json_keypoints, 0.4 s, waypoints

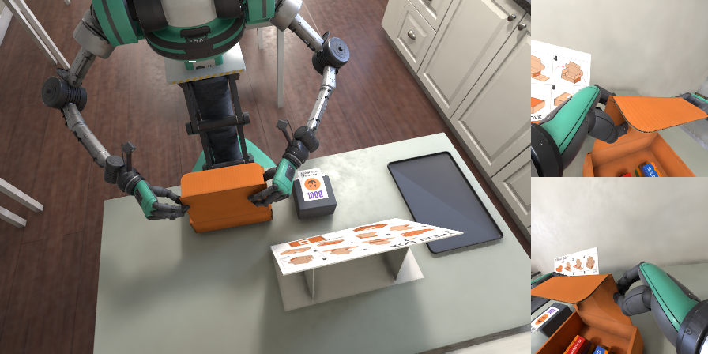R 559 -119 191, 17 87 -47, 96 -3 29, 0, tips 16 44 120, 21 57 124, 6 54 122, -10 43 56, -22 42 51. L 570 69 187, 8 -87 -49, -96 7 -27, 15, tips 15 -30 123, 23 -60 124, 6 -60 124, -10 -41 61, -21 -40 56. Base. Camera 961 45 927, -51 8 -86, 21 98 -4
{"right": {"points": [539.1, -223.3, 247.0, 549.9, -118.9, 187.9, 569.0, -119.5, 193.7], "thumb": [16.4, 44.0, 120.4], "index": [20.5, 57.4, 124.4], "middle": [6.4, 54.2, 121.6], "ring": [-10.1, 42.6, 55.8], "little": [-21.9, 42.0, 50.9]}, "left": {"points": [560.8, 173.0, 246.4, 553.3, 70.1, 182.8, 586.5, 67.7, 192.1], "thumb": [15.2, -30.1, 123.3], "index": [23.0, -59.8, 124.5], "middle": [5.8, -59.6, 124.2], "ring": [-10.0, -40.7, 61.0], "little": [-21.1, -39.9, 56.3]}, "base": [0.0, 0.0, 0.000]}

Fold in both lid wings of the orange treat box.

{"right": {"points": [539.8, -218.8, 246.5, 549.6, -114.5, 187.2, 568.7, -114.9, 193.0], "thumb": [18.4, 68.7, 106.9], "index": [20.4, 39.9, 116.4], "middle": [5.3, 45.2, 117.5], "ring": [-10.5, 42.6, 55.8], "little": [-21.4, 41.8, 51.2]}, "left": {"points": [560.0, 168.9, 245.3, 558.9, 65.3, 183.9, 578.2, 63.8, 189.3], "thumb": [16.4, -41.7, 120.9], "index": [23.0, -55.6, 123.4], "middle": [5.8, -55.5, 123.1], "ring": [-10.0, -40.6, 61.9], "little": [-20.6, -39.9, 56.2]}, "base": [0.0, -0.1, 0.000]}
